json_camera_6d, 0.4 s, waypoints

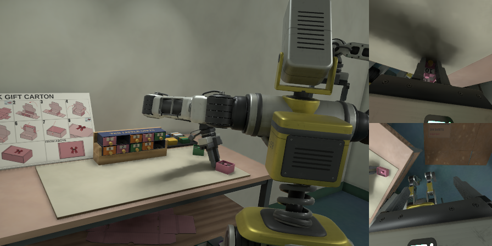R 546 -78 1161, -9 97 23, 99 10 -5, 110. L 136 175 1301, 24 97 -3, 62 -13 78, 25. Base. Camera 490, 9 -97 -23
{"right": {"position": [0.546, -0.078, 1.161], "rotation": [0.073, -0.228, 0.971, 0.994, 0.101, -0.051], "gripper": 0.110}, "left": {"position": [0.136, 0.175, 1.301], "rotation": [-0.748, 0.203, 0.631, 0.618, -0.132, 0.775], "gripper": 0.025}, "base": [0.000, 0.000, 0.000]}

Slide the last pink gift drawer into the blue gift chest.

{"right": {"position": [0.546, -0.078, 1.161], "rotation": [0.073, -0.228, 0.971, 0.994, 0.101, -0.051], "gripper": 0.110}, "left": {"position": [0.136, 0.175, 1.301], "rotation": [-0.749, 0.202, 0.631, 0.617, -0.132, 0.775], "gripper": 0.000}, "base": [0.000, 0.000, 0.000]}
